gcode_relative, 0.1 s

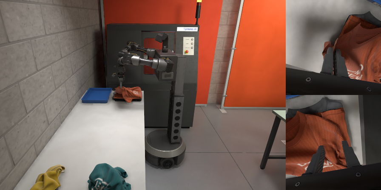R 519 -233 218, 0 0 -100, -9 -100 0, 38. L 527 19 195, 1 0 -100, 6 -100 0, 4. Base. Camera 477 2023 934, -9 -92 -39, -100 9 1

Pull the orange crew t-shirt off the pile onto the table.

T1 G91 G1 X2.2 Y4.1 Z-1.2
T2 G91 G1 X-8.3 Y6.9 Z7.6 A0.1 B0.1 C1.3 S0.2
